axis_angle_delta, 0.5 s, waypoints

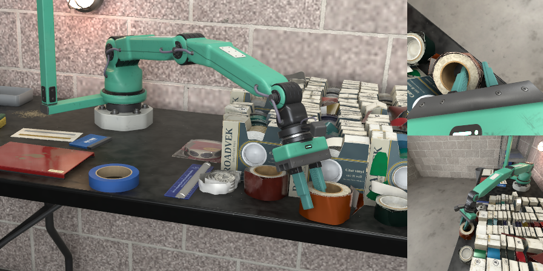R 772 -113 41, 48 -7 -88, -15 -99 0, 33. Camera 1363 -1030 512, -67 68 -31, 70 71 3

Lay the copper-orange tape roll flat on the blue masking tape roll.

position: -4.8 -2.6 6.3; rotation: -0.08 -0.03 -1.00 2.4; gripper: 0.0
